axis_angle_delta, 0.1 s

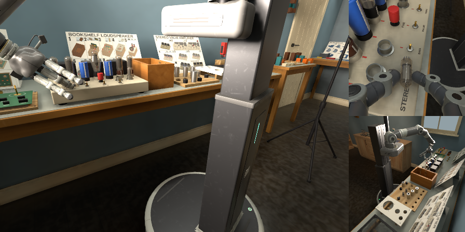R 472 355 901, -7 -74 -67, -99 10 0, 18, tips 0 -23 176, 30 125 157, 0 18 178, -30 125 157. Base. Camera -289 625 1086, 57 -71 -41, -77 -64 4

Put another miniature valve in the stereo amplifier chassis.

position: -0.1 0.0 -0.2; rotation: 0.16 0.98 -0.09 0.4; gripper: 0.2; thumb: 0.0 0.7 -0.3; index: 0.0 -0.5 0.4; middle: 0.0 -1.1 -0.4; ring: 0.0 -0.4 0.4
base: 0.0 0.0 0.0
